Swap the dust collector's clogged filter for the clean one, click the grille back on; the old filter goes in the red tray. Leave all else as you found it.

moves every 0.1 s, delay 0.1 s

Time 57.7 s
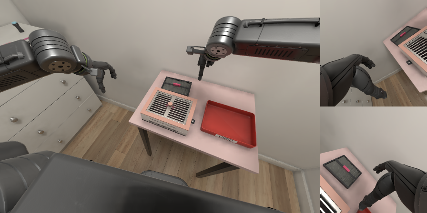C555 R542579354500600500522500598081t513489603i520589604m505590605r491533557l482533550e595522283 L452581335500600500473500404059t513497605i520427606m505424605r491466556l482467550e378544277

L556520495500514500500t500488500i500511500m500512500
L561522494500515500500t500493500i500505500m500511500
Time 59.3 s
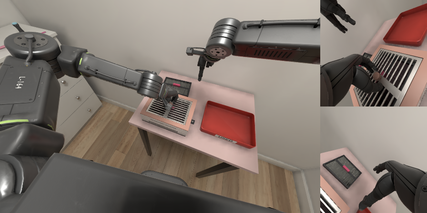C555 R542580354500600500522500598081t513489603i520589604m505590605r491534556l482533550e595522283 L510609331500600500430500429036t513485604i520436605m505437605r491466556l483467550e421543319

L500505499
hold
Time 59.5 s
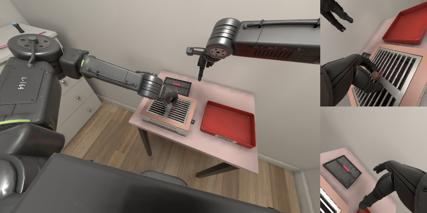C555 R542580354500600500522500598081t513489603i520589604m505590605r491534556l482533550e595522283 L510610331500600500430500429036t513485604i520436605m505437605r491466556l483467550e421544319

hold
hold
hold
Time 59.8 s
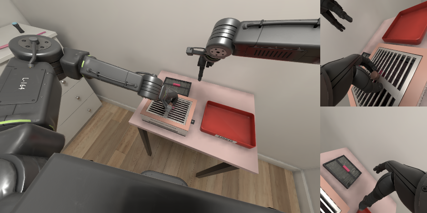C555 R542580354500600500522500598081t513489603i520589604m505590605r491534556l482533550e595522283 L510610331500600500430500429036t513485604i520436605m505437605r491466556l483467550e421544319

hold
L500499499
hold
L500499498
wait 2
L500499499
hold
Lt500496500i500504500m500504500
L500501501t500490500i500510500m500510500
